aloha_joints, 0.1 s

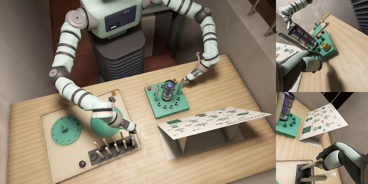R joints 77 56 -45 70 108 -79 7, 665 -242 155, 0 -1 -100, 76 65 -1, 3, tips 13 30 105, 21 46 106, 6 47 106. L joints 60 59 -47 85 126 -76 -34, 547 201 36, 0 -3 -100, -14 99 -3, 0, tips 28 -65 80, 24 -93 102, 5 -34 54. Torso joints 189. Base. Camera 905 -325 1000, -41 22 -89, 49 87 -1
[1.050, 1.030, -0.828, 1.491, 2.201, -1.325, -0.585, 0.00, 0.028, -0.065, 0.080, 0.024, -0.093, 0.102, 0.005, -0.034, 0.054, 1.344, 0.977, -0.784, 1.219, 1.891, -1.380, 0.129, 0.04, 0.013, 0.030, 0.105, 0.021, 0.046, 0.106, 0.006, 0.047, 0.106, 0.189, 0.000, 0.000, 0.000]

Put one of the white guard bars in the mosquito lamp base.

[1.055, 1.027, -0.845, 1.489, 2.174, -1.331, -0.575, 0.00, 0.028, -0.065, 0.079, 0.023, -0.076, 0.106, 0.004, -0.034, 0.054, 1.347, 0.974, -0.785, 1.214, 1.891, -1.381, 0.128, 0.00, 0.013, 0.035, 0.103, 0.019, 0.046, 0.105, 0.006, 0.044, 0.104, 0.188, 0.000, 0.000, 0.000]
